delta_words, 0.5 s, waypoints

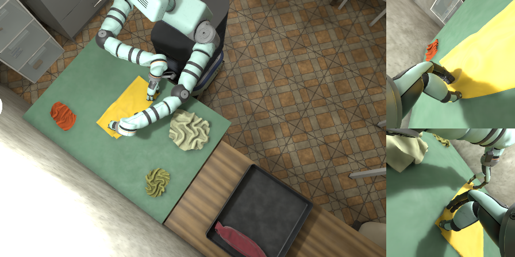R -210 1232 490, 0 100 1, -53 1 -85, 30, tips 12 18 105, 18 61 105, 4 61 105. L -383 1232 311, -2 100 -5, 95 1 -31, 29, tips 12 -19 105, 17 -60 105, 3 -61 105. Base. Camera 1245, -1 97 25, 100 1 0

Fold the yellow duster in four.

R left 4 down 4 near 5 tipaway 0 close 17t501509499i500491500m500491500 L left 6 down 4 away 2 tipaway 0 close 26t500491500i501509500m500509500 B500500500
